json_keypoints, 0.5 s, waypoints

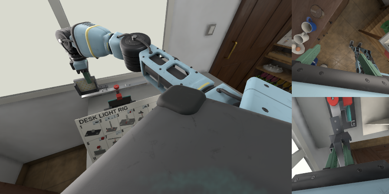R 631 -219 1117, 1 -1 -100, -90 44 -1, 18. L 347 479 1215, 0 0 -100, 0 -100 0, 110. Base. Head -49 43. Camera 78 -62 1441, 48 -55 -68, -75 -66 0
{"right": {"points": [629.9, -218.0, 1237.1, 647.7, -227.4, 1117.3, 613.8, -210.7, 1117.0]}, "left": {"points": [347.3, 478.5, 1334.6, 347.5, 413.6, 1214.5, 347.3, 543.6, 1214.7]}, "base": [0.0, 0.0, 0.000], "head": [-0.850, 0.751]}

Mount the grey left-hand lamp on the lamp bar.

{"right": {"points": [624.8, -215.7, 1225.9, 633.9, -220.6, 1106.0, 616.0, -211.5, 1105.9]}, "left": {"points": [346.9, 478.3, 1335.0, 347.1, 413.5, 1214.9, 346.9, 543.5, 1215.2]}, "base": [-0.1, 0.0, 0.000]}
